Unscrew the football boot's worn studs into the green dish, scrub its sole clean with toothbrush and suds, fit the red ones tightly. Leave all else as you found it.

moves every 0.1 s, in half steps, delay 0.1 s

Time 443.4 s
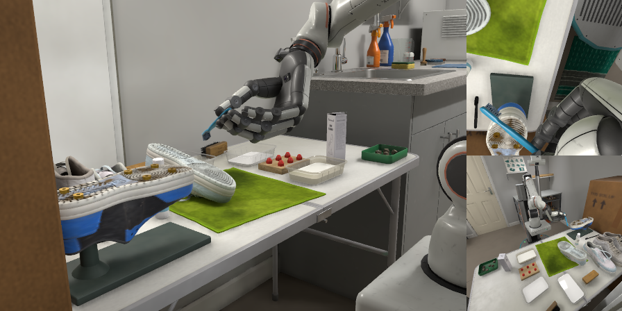C514 R494532452411510455523594476000t523556676i531577678m505575677r483572673l461574655e608461409

R432492401512484512500
R432494401512484512500
R431492403510484511500
R431492403509484512500
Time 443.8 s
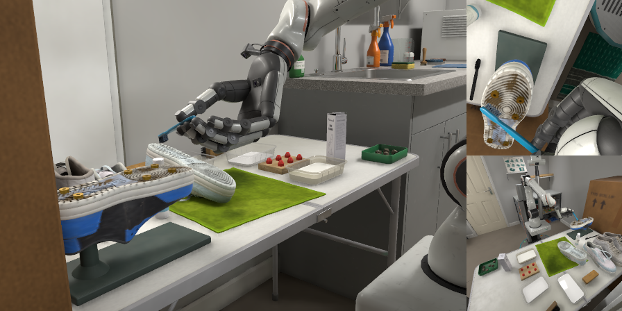C514 R480530433415507447518597485000t523556676i531577678m505575677r483572673l461574655e611461410

R429492402509484512500t490539480i497469484r501494497
R431494403507486511500
R431494403507486511500
R433500407508486514500
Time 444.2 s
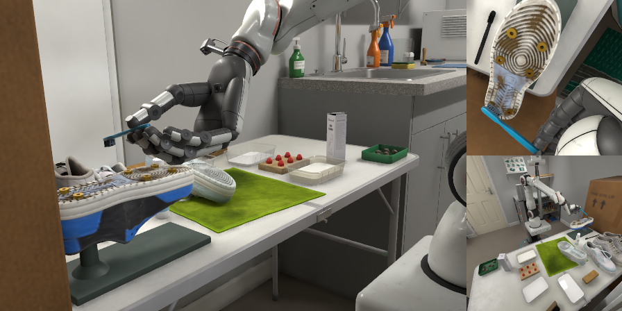C514 R465528411422503438510599493000t522556676i528577678m505574677r483572672l461574655e608461416

R439508416506486513500
R459528444505490508500
R482548475
R498550496
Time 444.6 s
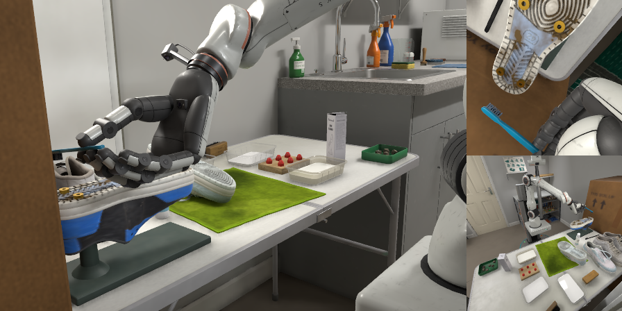C514 R454532396427501432503600498000t522556676i528577678m505574677r483572672l461574655e598460419

R502542501499500502500
R501524503
hold
hold
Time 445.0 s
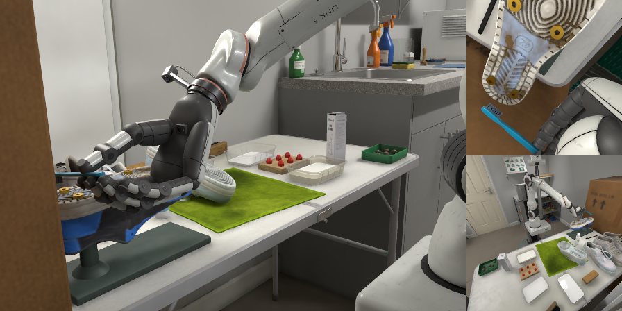C514 R453540395427500431502600497000t522556676i528577678m505574677r483572672l461574655e594460420

hold
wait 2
R505498503
hold
hold
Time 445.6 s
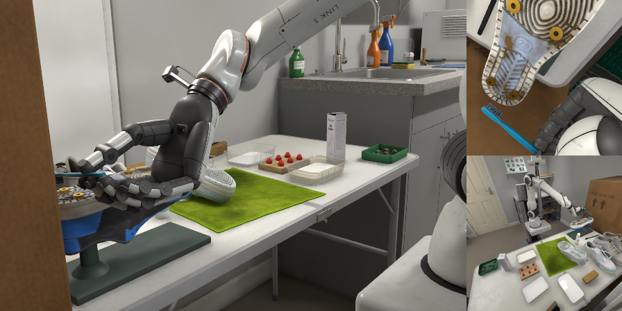C514 R454540396427500432503600498000t522556676i528577678m505574677r483572672l461574655e594460420

hold
R502518501
R502538501
R500540504497500498500
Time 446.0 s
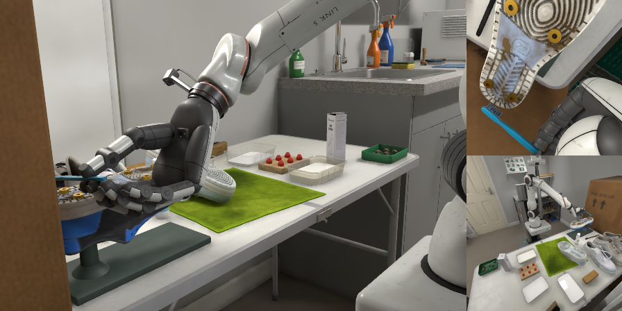C514 R454544396427500431503600498000t522556676i528577678m505574677r483572672l461574655e592460420

R494528510494500494500
R482506522488500488500
R476490527487500487500
R500498504499500497500
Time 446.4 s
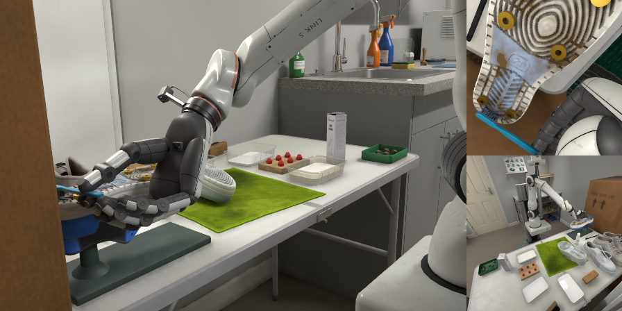C514 R451547399427500431508599492000t520555676i528575677m505575677r482574673l461574655e587461422

R531518472515500514500
R545526457523500524500
R544526463522500521500
R513504494503502502500
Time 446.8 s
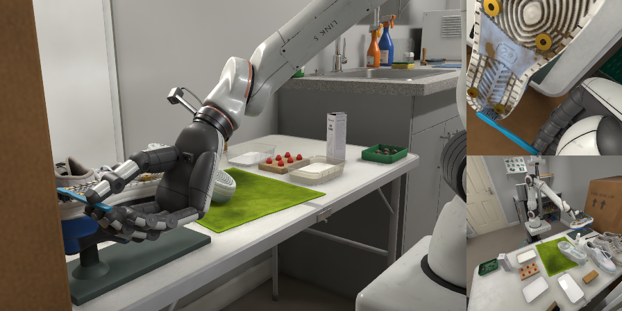C514 R456551393428500431498600503000t520555676i528575677m505575677r482574673l461574655e591461421

R477480526483500485500t494540481i499471486m502491496r501491496
R457470544477500476500
R459472540479500477500
R492492509496500495500i498472486m500493497r502490496
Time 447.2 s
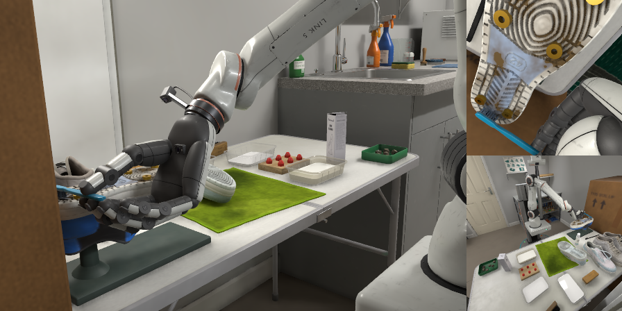C514 R450547399427501432510599491000t520555676i529574678m507575677r482574673l461574655e585461422

R529518476514498516500
R548526457522500525500
R544524463522502521500
R512504496505500503500t495541480r502490495
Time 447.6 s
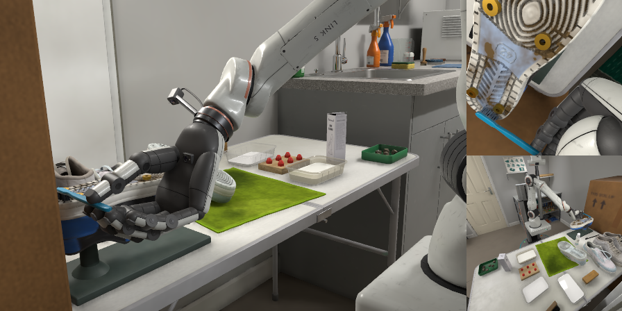C514 R456551393427500431498600502000t520554676i530574678m506575678r482574674l461574655e591461421

R477482526485500486500
R455470543477500476500
R460470539479498477500
R494494510496498495500
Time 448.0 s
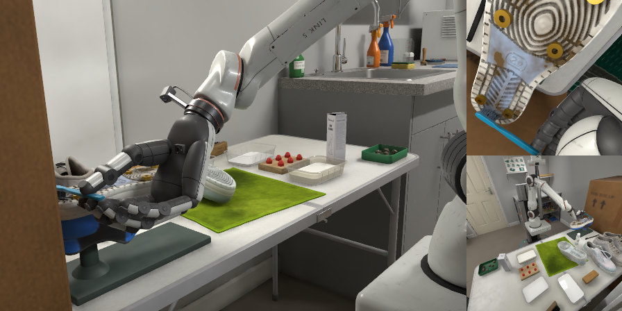C514 R451547398427501432508599493000t520554676i530574678m506575678r482574673l461574655e588461421

R529518476514500516500
R547526458522502525500t496541480
R544524463520502522500
R513504494505500503500
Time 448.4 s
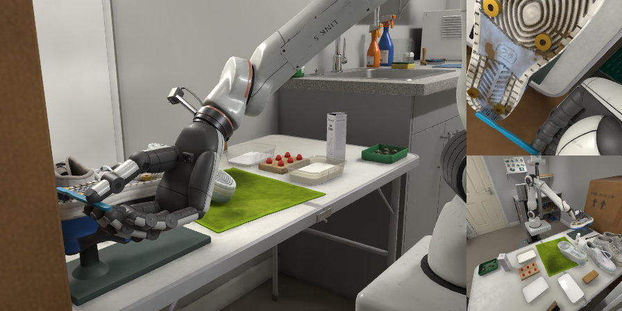C514 R457551392427500431496600504000t520554676i530574678m506575678r482574673l461574655e593460420

R479484522488500485500
R477484526488500485500
hold
Rt497541481r501491495
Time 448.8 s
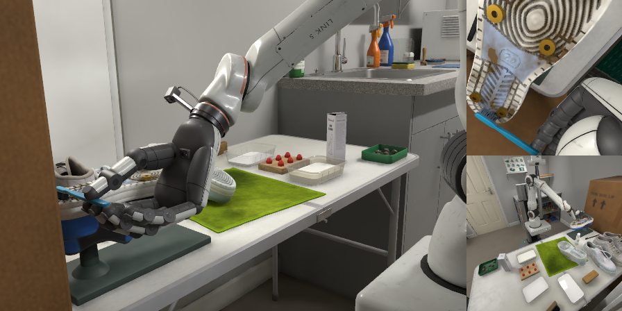C514 R454549396427501432503600498000t520554676i530574678m506575678r482574673l461574655e590461421

R500498500
R500492500
R502462501
R505434503
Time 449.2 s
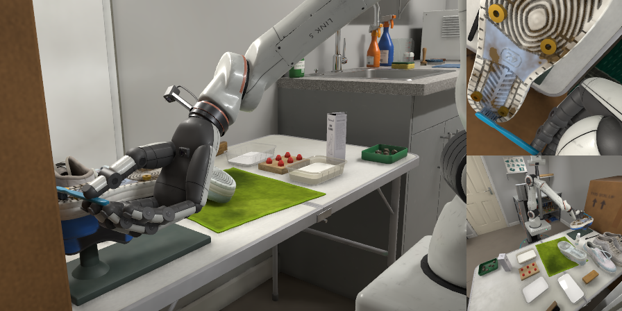C514 R454546396427501432503600498000t520554676i530574678m506575678r482574673l461574655e592461421

R519446519507506493500
R532480532514514485500
R522512525509510489500t498541481
R507536511503504495500
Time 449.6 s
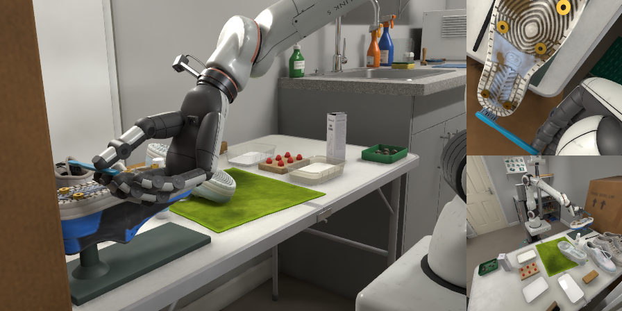C514 R458540400423510437510599504000t520554676i530574678m506575678r482574673l461574655e600460419

R496542507499500497500
R491530511495500497500
R477506526487500490500
R468490532484500488500
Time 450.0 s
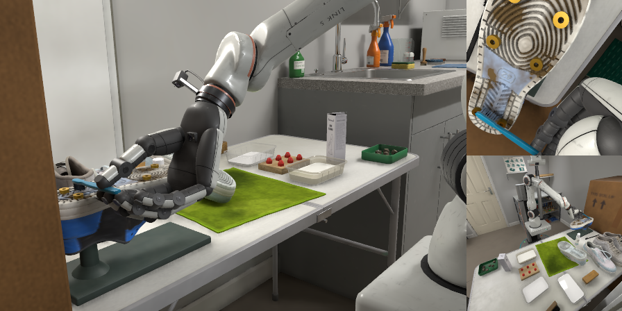C514 R457547403423511437513599501000t520554676i530574678m506575678r482574673l461574655e596460420

R498498503500500500500
R538518465517500515500
R560526445524500522500t499542481
R554526454523502519500
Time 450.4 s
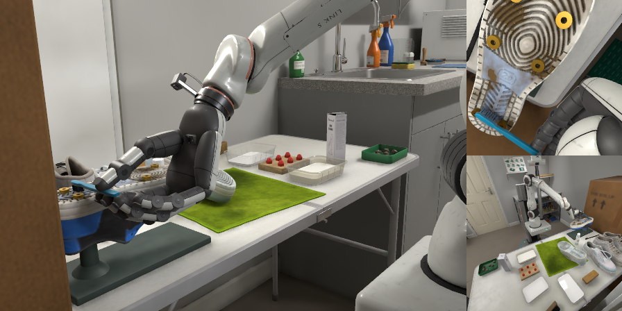C514 R458549400423510437510599504000t520554676i530574678m506575678r482574673l461574655e595460420

R514504492505502503500
R471480532485500486500
R444470557474498477500
R449474553476498478500
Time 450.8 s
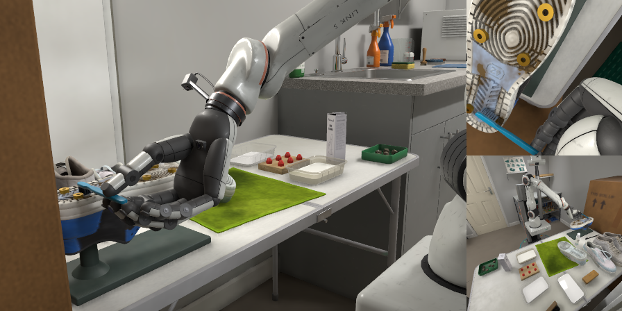C514 R458548401423511437511599504000t520555676i530574678m506575678r482574673l461574655e600460419

R491494511495500497500
R533516469515500514500
R559526447524500522500t500542480
R554526454523500519500
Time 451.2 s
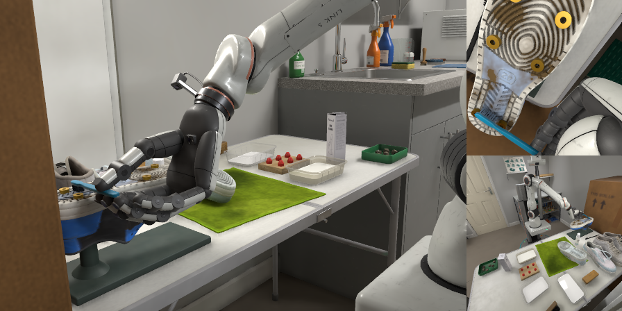C514 R460550399423511437507599508000t521555676i530574678m506575678r482574673l461574655e600460419

R513504494503502502500
R468482532483500485500
R445470555474498477500
R450472551477498481500
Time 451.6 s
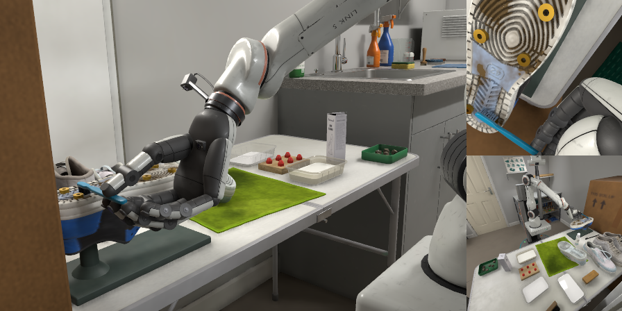C514 R456548402423511437513599501000t521554676i530574678m506575678r482574673l461574655e595460420

R490494513495500497500
R533518469515500514500
R560528445524500522500
R554524454522502518500
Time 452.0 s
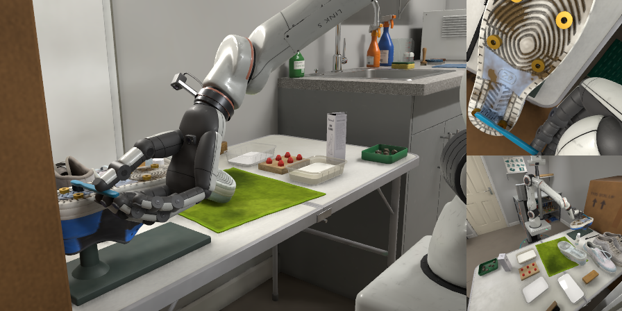C514 R458549400423510437510599505000t521555676i530574678m506575678r482574673l461574655e595460420

R514504492503502502500
R472484530487500487500
R470484533487498487500
hold
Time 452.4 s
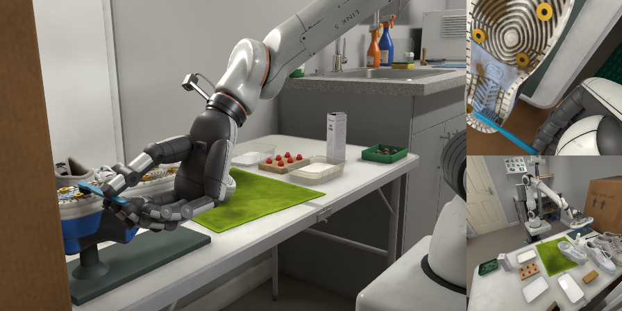C514 R459549400422511438509599506000t521555676i530574678m506575678r482574673l461574655e600460419

hold
Rt501542480
R500492500
R502462501
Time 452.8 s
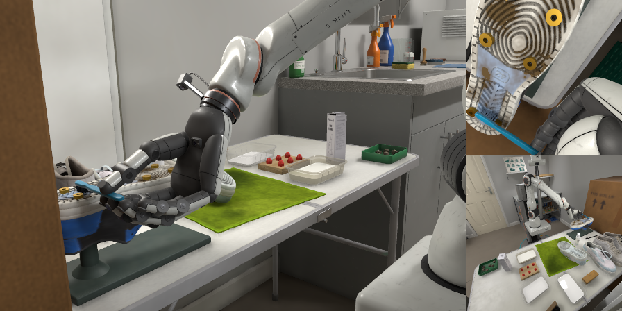C514 R458549401423511437510599505000t521554676i530574678m506575678r482574673l461574655e597460420

R504436505497498501500
R520450524488490504500
R534484540480484509500
R527516533485488509500
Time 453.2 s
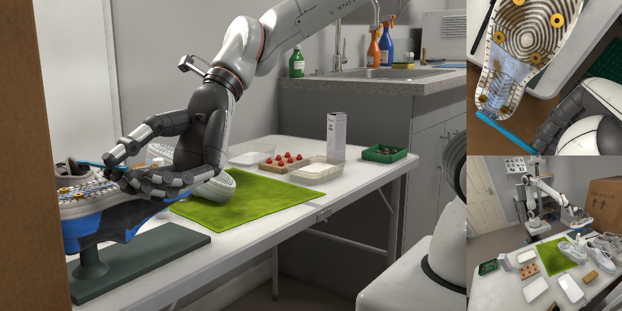C514 R461539404426506433509600500000t521555676i530575678m506575678r482573672l461574655e601460419

R508534514
R497540505496498500500
R491530511493500493500
R477502526485502486500
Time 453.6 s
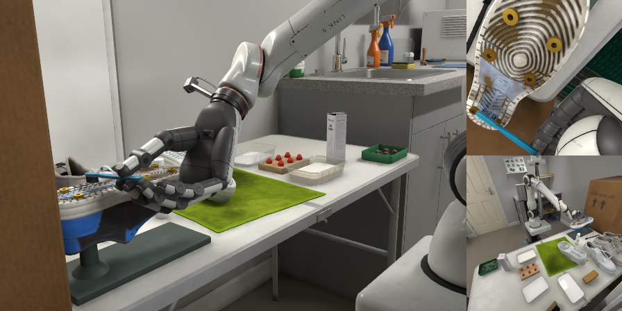C514 R463546407429501430507600494000t521555676i530575678m506575678r482573672l461574655e596460420

R469482530483500482500
R492494509496500495500
R522514480512500512500
R539522468518500520500
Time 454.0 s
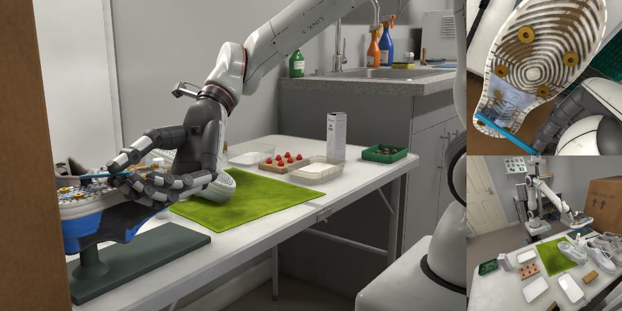C514 R461546409428501430511599490000t521554676i530574678m506575678r482574673l461574655e591461422

R541526469521500520500
R539526468521500520500
R531522472518500516500t502542480r502491496
R508504495503500502500
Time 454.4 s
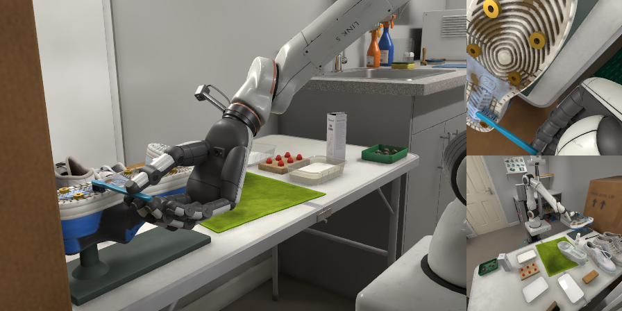C514 R467551403429500430497600503000t521555676i530574678m506575678r482573672l461574655e599460419

R483482520487500487500
R468474532480500478500
R465474535480500478500
R464472536479500480500
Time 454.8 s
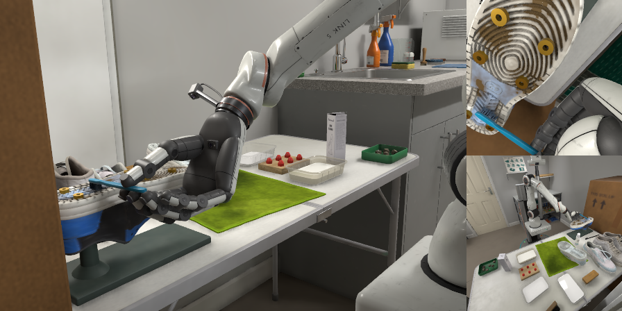C514 R463548406428501430506600495000t521554676i530574678m506575678r483573673l461574655e596460420

R468476532481500481500
R496496507495500497500
R523516479510500514500
R538524465518500520500
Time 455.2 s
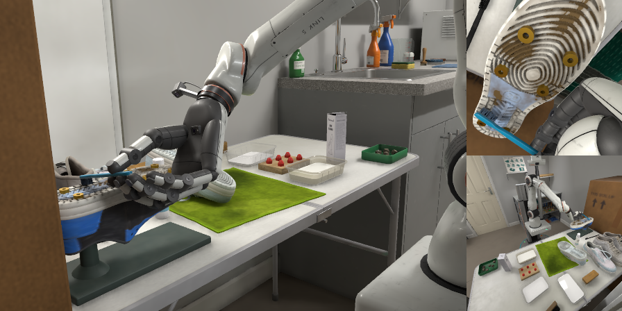C514 R460545410428501430513598488000t521554676i530574678m506575678r482574673l461574655e588461423

R540526466521500520500
R539524468521500520500
R532520475518500516500
R508502498503500502500
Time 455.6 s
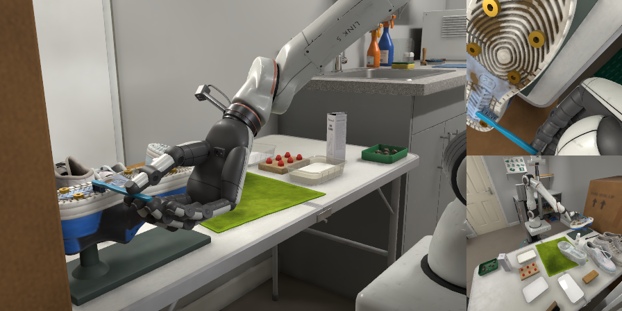C514 R467551402428500430497600503000t521555676i530575678m506575678r483573673l461574655e599460419

R481484519487500487500
R467474531480500478500
R465474535479500477500
R464472536478500479500
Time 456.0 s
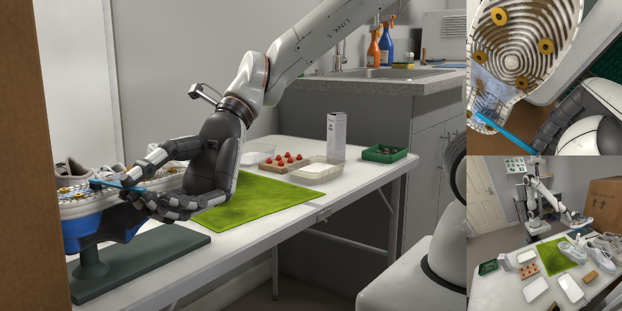C514 R463548406428501430506600495000t521554676i530574678m506575678r483573673l461574655e596460420

R468476532480500483500
R495494509495500497500
R523516481512500512500
R537524466519500519500t503542480
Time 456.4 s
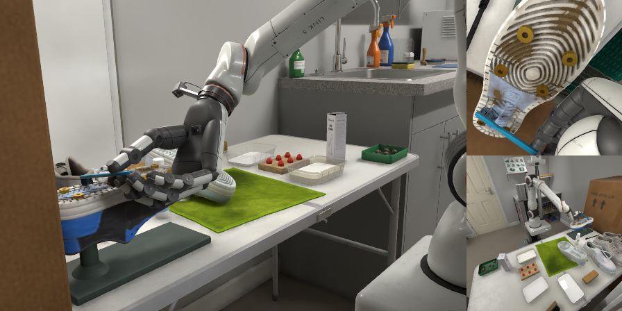C514 R460545410428501430513598488000t521554676i530574678m506575678r483573673l461574655e589461423

R539526468521500520500
R539526468521500520500
R530520474516500517500
R501498503498500499500
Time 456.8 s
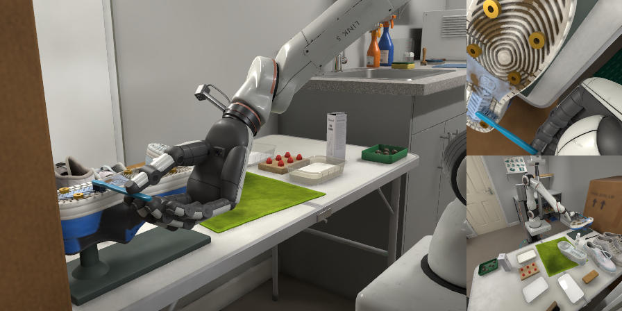C514 R467551403428500430497600503000t522555676i530574678m506575678r483573673l461574655e599460419

R472476530482500480500
R473478528484500481500
hold
R499498502
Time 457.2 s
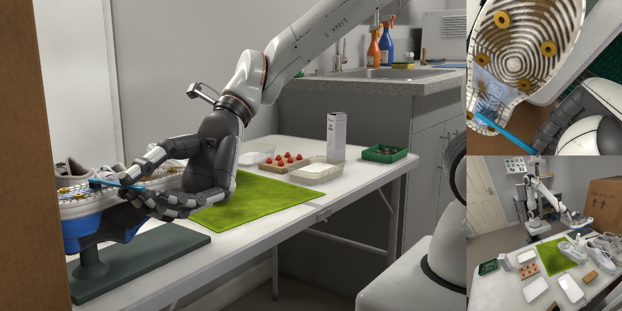C514 R464548406428501430506600496000t522554676i530574678m506575678r483573673l461574655e596460420

hold
R501494503
R502470501
R502442501
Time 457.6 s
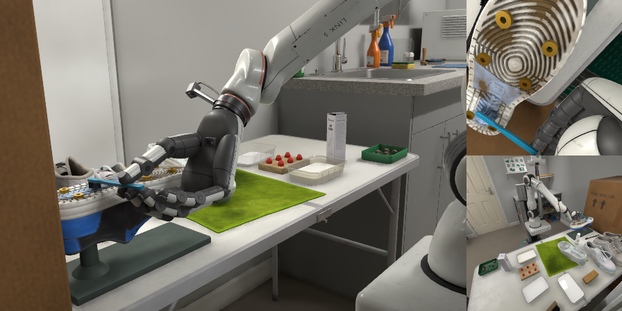C514 R464546406428501431505600495000t522555676i530575678m506575678r483573672l461574655e597460420

R504420505498500499500
R510414514498502499500
R530430539495508492500
R550452568493514489500
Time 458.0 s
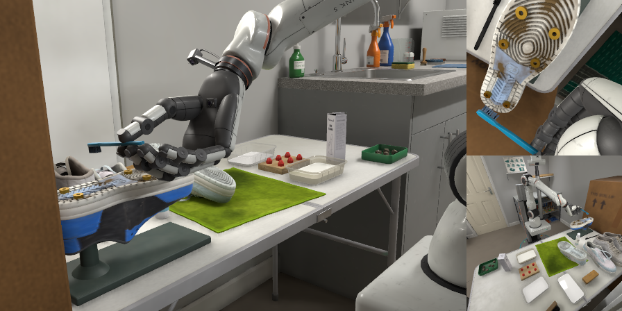C514 R465531409427501432507600495000t522555676i530575678m506574677r483572672l461574655e603460418

R564478591490518486500
R569500597488520485500
R570510600487522487500
R572510601487522487500
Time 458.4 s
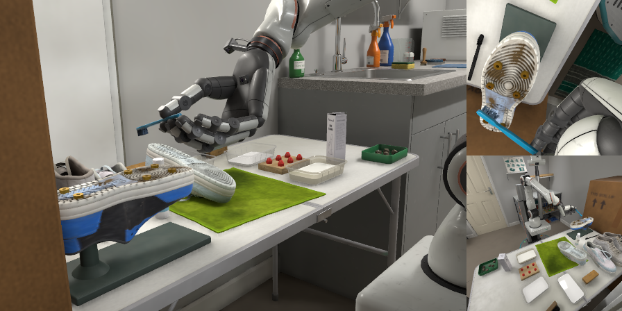C514 R479528428418505443516598485000t522555676i530575678m506574677r483572672l461574655e611461412

R572510601485520486500
R571510602485520486500
R567510600485520486500
R569510601486520489500
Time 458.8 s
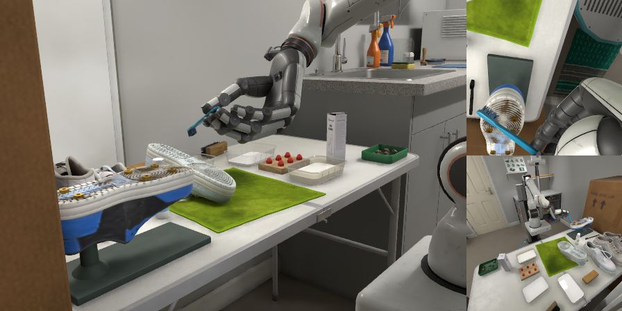C514 R494530451411509456523593472000t522555676i530575678m506574677r483572672l461574655e609461408

R568510599485520491500
R569510601483522489500
R569512601483520489500
R569512601482520491500
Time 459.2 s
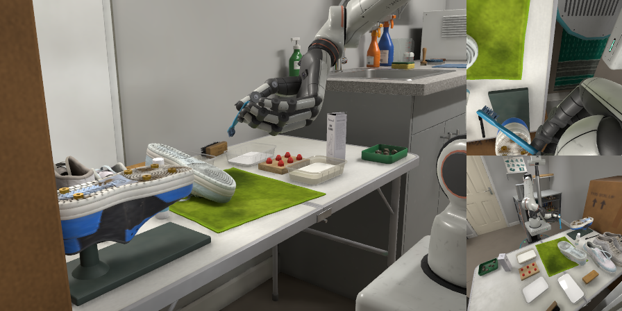C514 R511532476405512470525586455000t522555676i530575678m506574677r483572672l461574655e601460415

R571512602482520491500
R567510600483520494500
R567510600483520494500
R569512601482520496500
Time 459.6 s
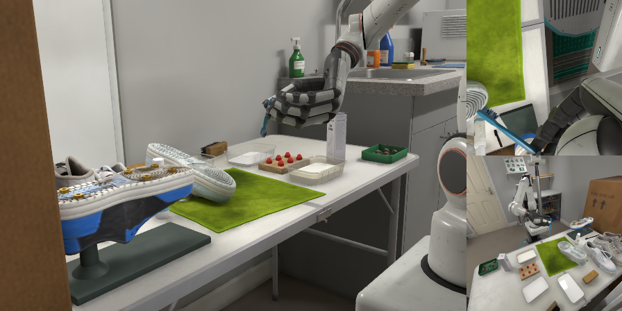C514 R525534496403514481523578442000t522555676i530575678m506574677r483572672l461574655e598460426

R569512601482520496500
R569512601480520497500
R569510601482520498500
R569512601482522498500
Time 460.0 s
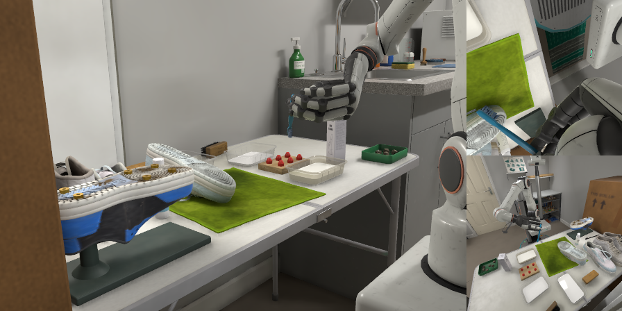C514 R540537518402516492516568429000t522555676i530575678m506574677r483572672l461574655e598464444

R568510599481522500500
R566514595483520501500
R549530573487514502500t503543479i497471485
R531546545492510502500
